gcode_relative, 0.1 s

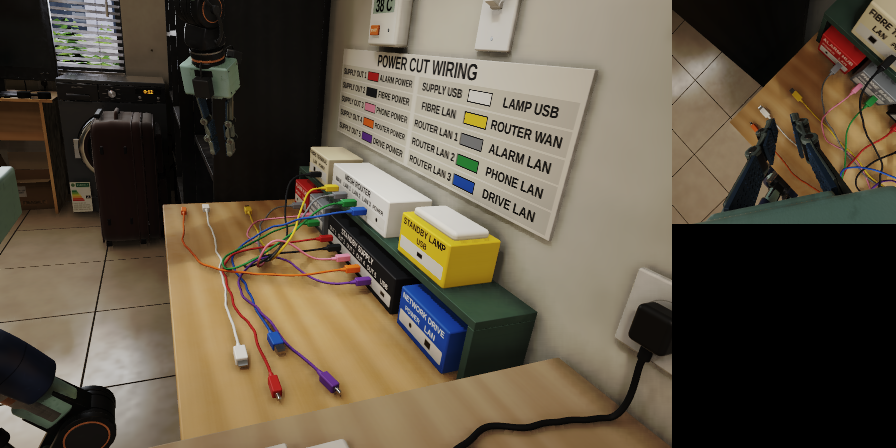R 441 345 915, 17 28 -95, 86 -51 0, 24. Camera 307 -653 1129, 36 86 -36, 93 -36 8

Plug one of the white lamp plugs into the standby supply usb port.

G91 G1 X-8.7 Y14.6 Z-12.6 A0.1 B0.1 C4.2 S24.0
